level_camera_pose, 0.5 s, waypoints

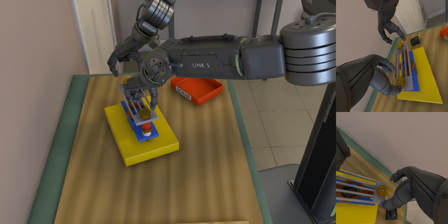R -134 573 828, 1 100 0, -100 1 2, 60, tips 13 2 104, 20 73 105, 5 77 105, -8 34 56, -18 32 50. L -78 572 688, 0 100 0, 78 0 -63, 43, tips 13 -11 104, 20 -67 105, 5 -67 105, -8 -34 56, -18 -33 50. Base. Camera 757, -2 66 75, 100 3 0
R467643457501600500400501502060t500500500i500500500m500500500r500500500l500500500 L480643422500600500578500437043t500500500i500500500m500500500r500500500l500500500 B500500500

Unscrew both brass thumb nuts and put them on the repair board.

R466649456501600500401501511040t500511500i500493500m500491500r500500499 L480649421501600500572500430043t500498500i500501500m500501500
